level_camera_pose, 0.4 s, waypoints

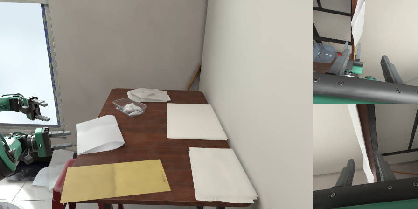R -348 542 882, 96 -1 29, 1 100 0, 46. L -502 496 1038, 88 0 -48, -1 -100 -1, 65. Camera 543, 1 39 92, 100 -3 0
R413636471596499529501600500046 L374624510588500452499400499065

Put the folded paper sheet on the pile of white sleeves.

R424636474595499532500600501046
